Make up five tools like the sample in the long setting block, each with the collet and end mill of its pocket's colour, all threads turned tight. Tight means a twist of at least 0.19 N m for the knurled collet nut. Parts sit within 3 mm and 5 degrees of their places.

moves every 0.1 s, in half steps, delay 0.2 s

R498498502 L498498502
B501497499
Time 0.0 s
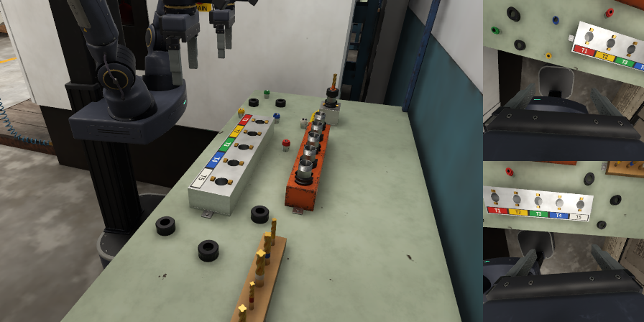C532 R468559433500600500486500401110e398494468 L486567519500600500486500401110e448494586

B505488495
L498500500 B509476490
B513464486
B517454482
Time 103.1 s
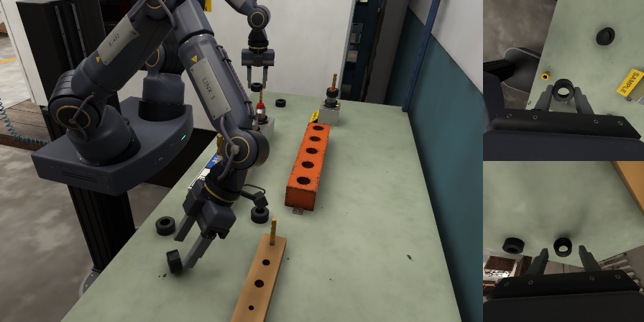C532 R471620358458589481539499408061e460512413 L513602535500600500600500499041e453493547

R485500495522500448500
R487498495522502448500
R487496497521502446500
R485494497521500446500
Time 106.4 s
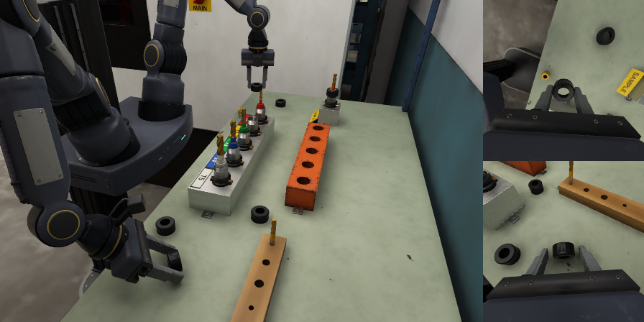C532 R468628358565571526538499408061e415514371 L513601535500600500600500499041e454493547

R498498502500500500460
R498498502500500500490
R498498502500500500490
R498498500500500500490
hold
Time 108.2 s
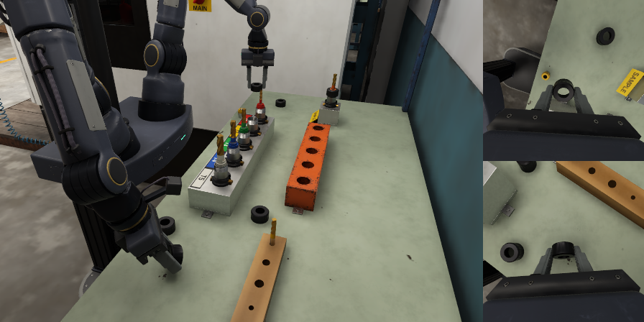C532 R467623358529595511538500407041e426503389 L513601535500600500600500499041e454493547

R495494497480500549500
R494494499480500549500
R494494499480502549500
R496494499480502549500
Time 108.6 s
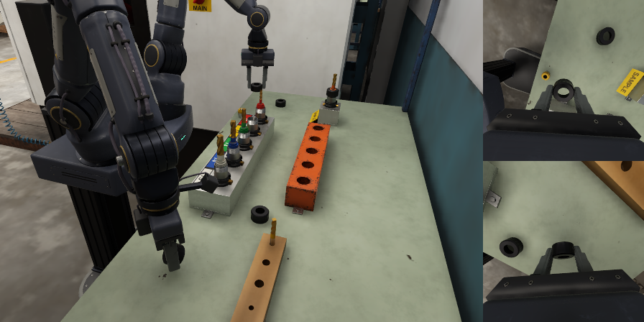C532 R466622357495600497538499408041e444504402 L513601535500600500600500499041e453493547

R496494499480500549500
R496494499479500547500
R498496498479500547500
R498504500483500544500
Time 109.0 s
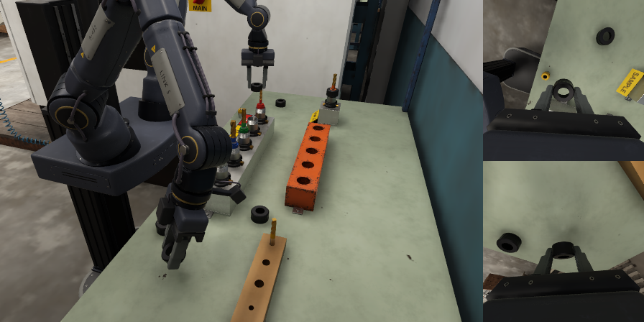C532 R466621356460590483538499408041e463514415 L513601535500600500600500499041e453493547

R496514501485500538500e564578534
R496520501490500522500
R498522500
R496514501
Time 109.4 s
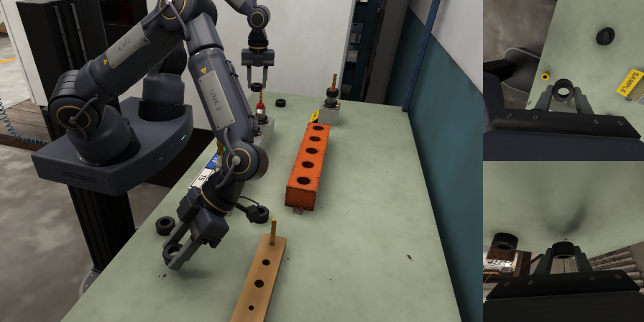C532 R466623356435571473538499408041e476529423 L513601535500600500600500499041e453493547

hold
R498500500500500500500
hold
hold
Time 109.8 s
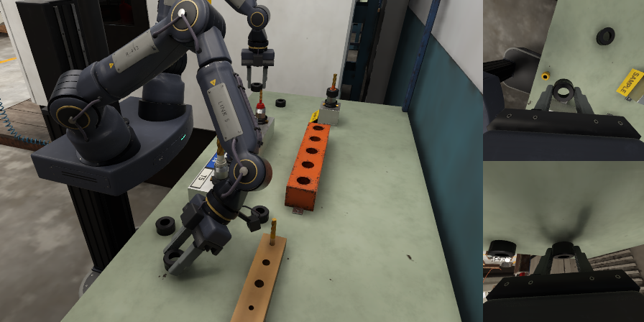C532 R465625356435571472538499408041e476530423 L513601535500600500600500499041e453493547

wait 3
R499504496
R501508496
R499512496
R500510498
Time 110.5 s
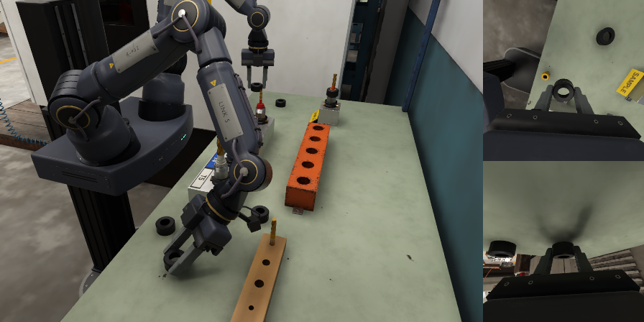C532 R465626356435570472538499408041e477531422 L513601535500600500600500499041e453493547

hold
R498500500
hold
hold
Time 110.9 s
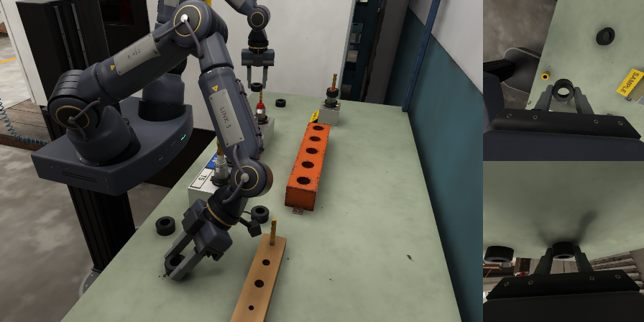C532 R466628356435570472538499408041e477532421 L513601535500600500600500499041e453493547

R498500500500500500520
hold
hold
hold
R500496500
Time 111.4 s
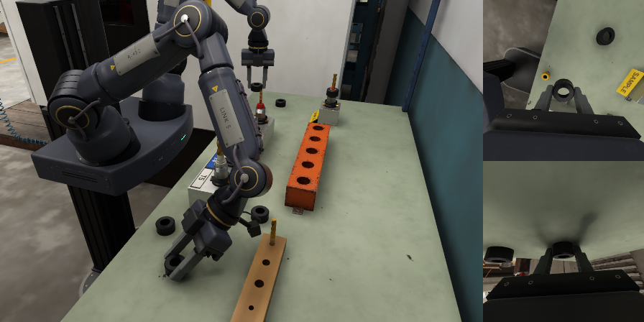C532 R466628356435570472538499408056e477532422 L513601535500600500600500499041e453493547

R502484502
R505472503
R509462504503498493500
R509460504507494484500
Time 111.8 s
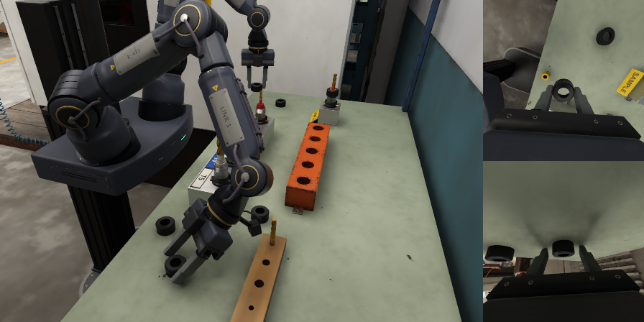C532 R466626356435570472538499408061e476530422 L513601535500600500600500499041e453493547

R505472503513488473500
R500492500517484466500
R500502498520482461500
R500504498522482459500
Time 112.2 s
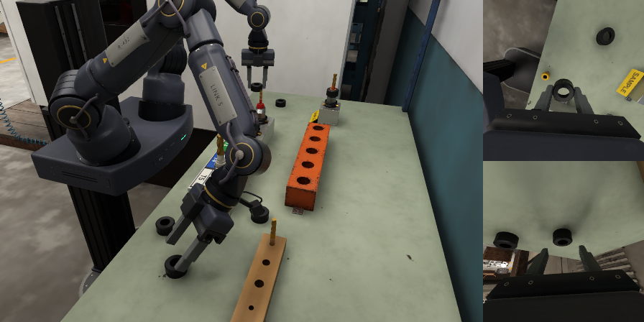C532 R468620357447581473544499410061e467517420 L513602535500600500600500499041e453493547

R498502500524482458500e418446441
R498502500526482460500
R498500502527482462500
R498498502526482466500
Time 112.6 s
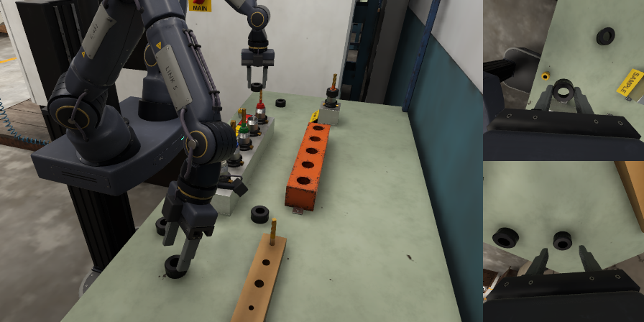C532 R468620356476596483555499417061e450505408 L513601535500600500600500499041e453493547

R498498502519486476500
R500498500511492485500
R500498502505496493500
hold
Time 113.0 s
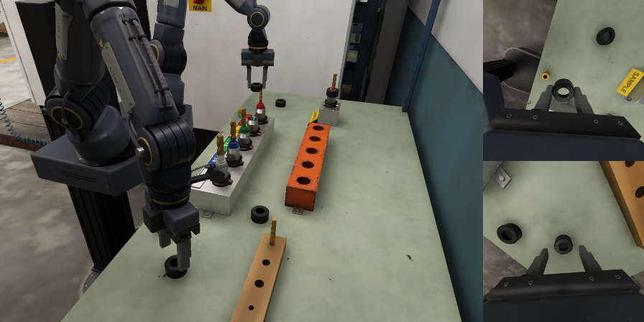C532 R468621357498600498564499423061e436502397 L513601535500600500600500499041e454493547

hold
hold
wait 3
R496508499
R496516499
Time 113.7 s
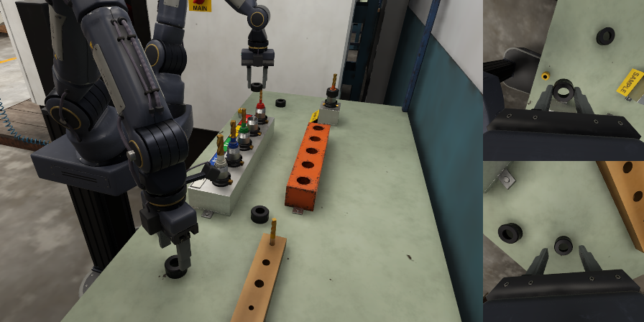C532 R468620357500600499565499424061e436502397 L513601535500600500600500499041e453493547

R496526499
R498532498
R498528500
R498518500
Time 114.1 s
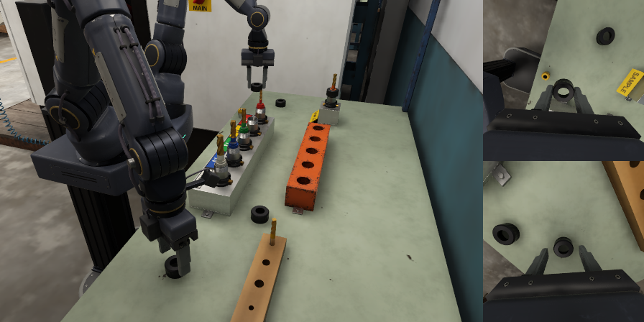C532 R468626356500600499565499424061e439505394 L513601535500600500600500499041e453493547

hold
hold
hold
R500500500500500500460
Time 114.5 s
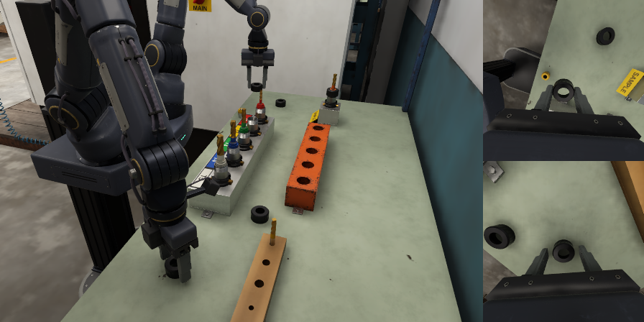C532 R468628356500600499565499424061e440506393 L513601535500600500600500499041e453493547

R500500500500500500460
R498500500500500500460
R498498500500500500460
R498498500500500500460
R498498500500500498490
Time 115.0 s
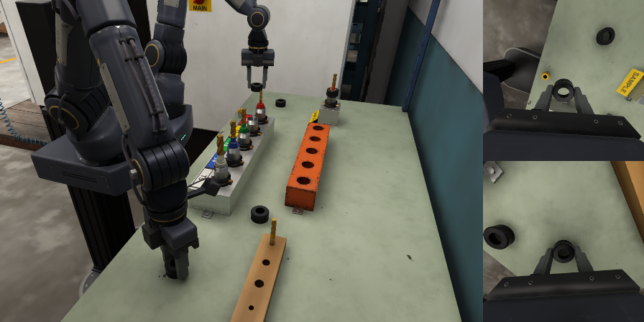C532 R468628356500600499565499424042e440506393 L513601535500600500600500499041e453493547

R498498500500500498490
R498498500500500500490
hold
hold
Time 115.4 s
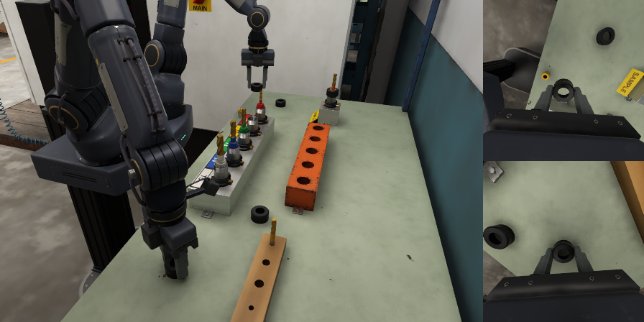C532 R468628356500600499565499424041e440506393 L513601535500600500600500499041e453493547

hold
hold
R498482502 L500490488500498500500
R499464506500496500500 L500480469500494500500
R507440523500478500500 L501466445500490500500
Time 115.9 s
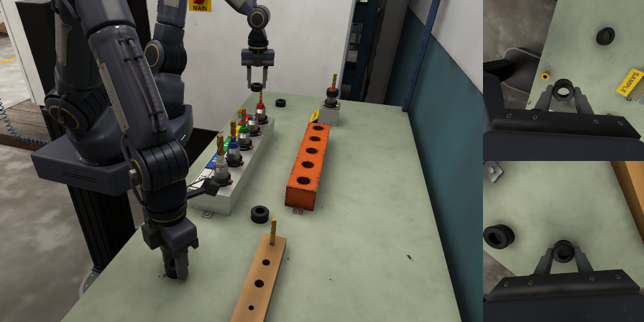C532 R468627356500600499565499424041e439505394 L513601534499600500600501499041e453493547

R513422544500460500500e451460539 L501454424500488500500
R519416563500442500500e441460541 L502446410500486500500
R523420573500430500500e438466533 L501444406500484500500
R527426578500424502500 L501444406498484500500
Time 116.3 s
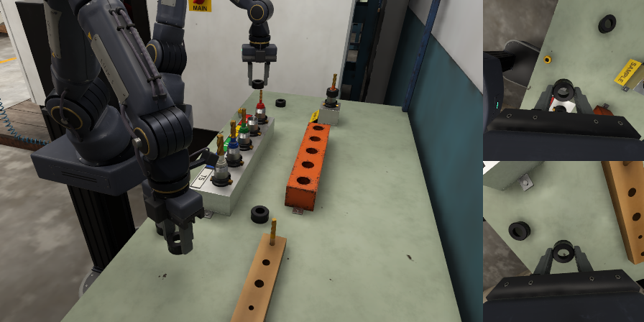C532 R471613365501600499583499444041e429498401 L514592520500600501600500508041e452492546

R527426580500424502500 L503448405498484500500
R525428583500424500500 L502464414500486500500
R525428583500422500500 L501482428500488500500
R525430579500424502500 L499502455498492498500
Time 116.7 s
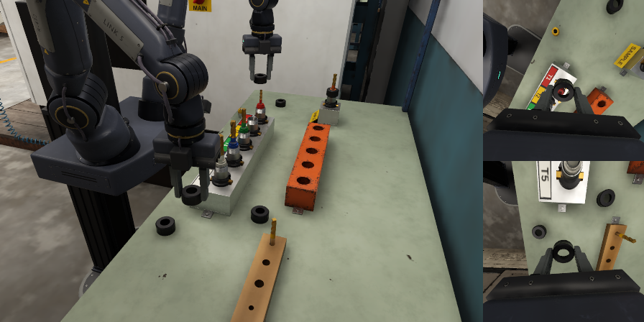C532 R477597381501600499600499497041e416493405 L514582500499600501598501519041e455492539

R527430578500426502500 L500514480
R523440573500432500500 L499512494
R520454565502438500500 L498504500500500500500
R523466573502432500500
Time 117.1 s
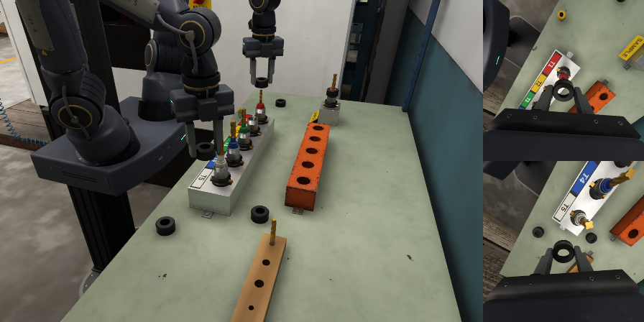C532 R482583397500600498587500549041e411492406 L515584493500600500597500523041e457492535

R528476584500420502500
R532480595498408502500
R533484599500404500500
R529498592502412500500e540502524
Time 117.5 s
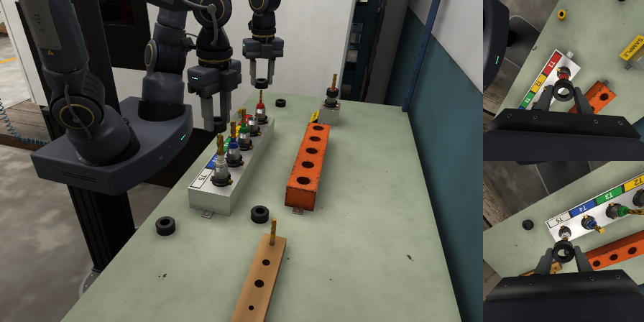C532 R488577414500600499546501589041e415492408 L514584493500600500597500523041e457492535

R525512579502426500500
R517522550500452500500
R505522522500480500500
R499514504502494500500
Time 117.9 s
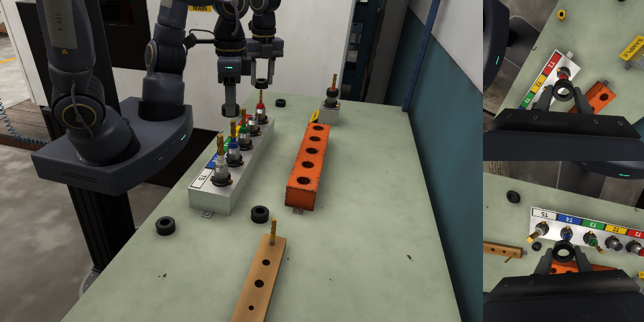C532 R494579430500600499495501600041e423493413 L514584494500600500597500523041e457492535

hold
hold
R498498500
hold
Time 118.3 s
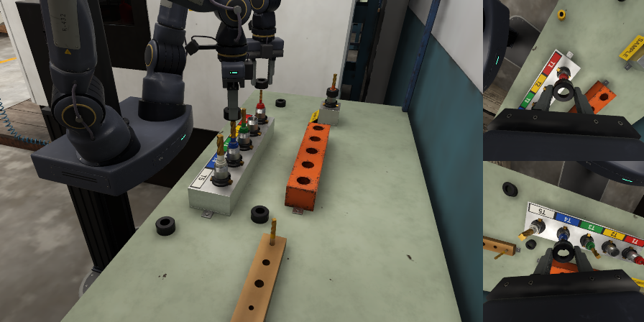C532 R494581431500600500493500600041e424493413 L514584494500600500597500523041e457492535

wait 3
R500506500 L498504500
R502514498 L498512498
R500522498 L500518498
R498524498 L500522500
R498534500 L498528502
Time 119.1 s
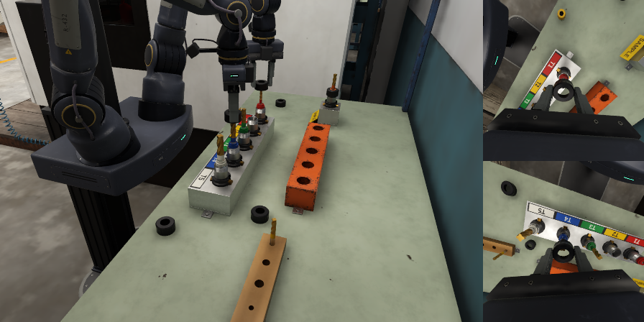C532 R494584431500600500493500600041e425493413 L515586493500600500597500523041e458492534

R498544500 L498536500
R498550500 L496544501
R498552498 L498546500
R498546498 L498538500
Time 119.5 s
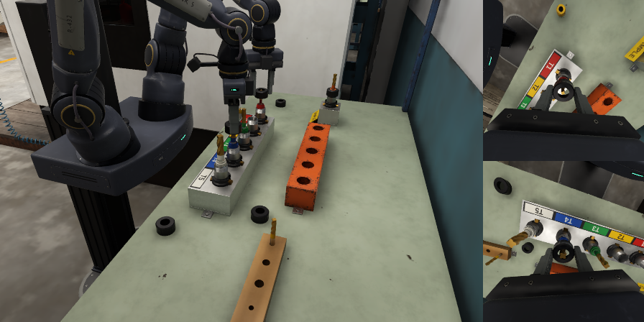C532 R494593431500600500493500600041e429494413 L515594493500600500597500523041e461492531

R498536500 L498530500
R498524500 L496520501
R498516500e513506493 L496514501
R498508500e509504492
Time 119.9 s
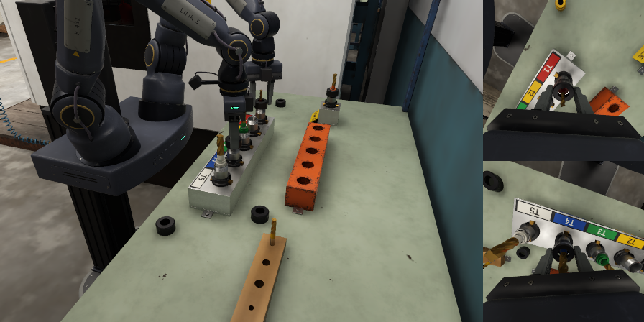C532 R495602431500600500493500600041e434496414 L514601493500600500597500523041e464493528

Re505502495
R498502500498500500500
hold
hold
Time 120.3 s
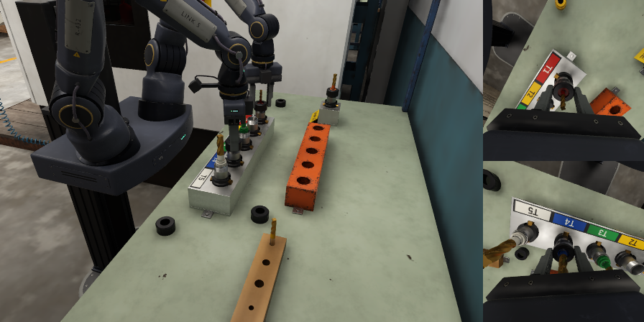C532 R494602431500600500493500600041e435496413 L514602493500600500597500523041e465493527

R498502498500550500500 L498502500500550500500
R498502498500600498500 L498502500500600500500
R498502500498622500500 L498502500500622500500
R498502500500624500500e502496538 L500502500500624500500
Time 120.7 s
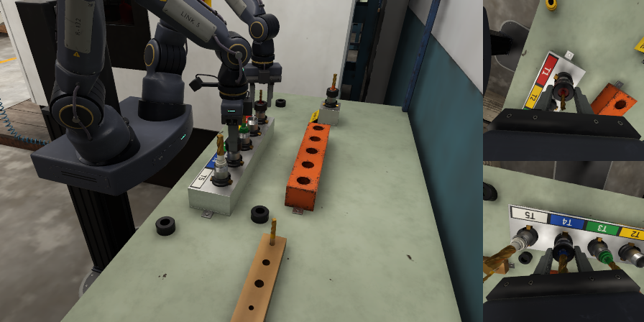C532 R494602431501600500526500597041e434495415 L514602493500600500599500489041e466494529

R498502500500626500500 L500502500500626500500
R498502500500626500500 L500502500500626500500
R498502500500624498500 L500502500500624500500
R500502500500624498500e501498545 L500502500498624500500
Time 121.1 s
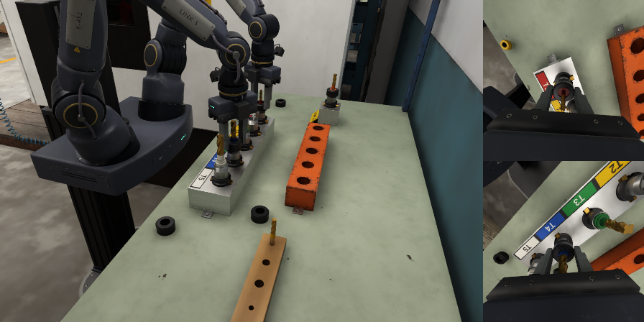C532 R494602430500600499592500540041e434494422 L514602493500600500554501416041e468495533

R500502500500624498500 L500502500498624500500
R500502500500626498500 L500502498500626500500
R500502500500624498500e502502551 L500502498500624500500
R500502500500626498500 L500502498498626500500
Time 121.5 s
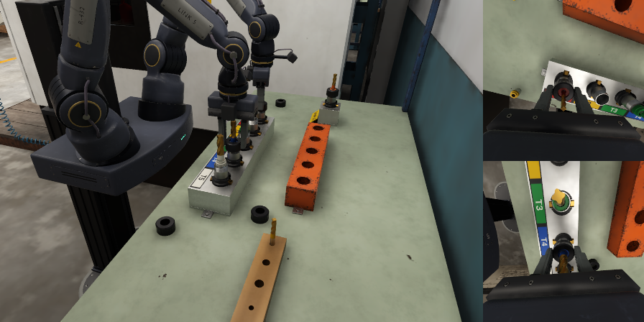C532 R494602430500600499589500454041e434494430 L514602494500600501469501405041e470496537

R500502500500626498500 L500502498498626500500
R500504500500626498500e504508560 L500502498498626500500
R502504500499624496500 L500502498498624500500
R502504500499626496500 L498502498498626500500
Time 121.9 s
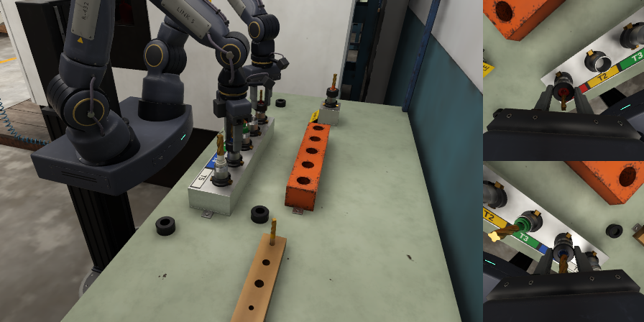C532 R494602431499600500519500402041e434495441 L514602494500600501406500466041e472498540

R502502500500624498500 L498502498500622500500
R502502498500624498500e511524571 L498502498500624500500
R502504498500624498500 L498502498500624502500
R500504498498624498500 L498502498500624502500
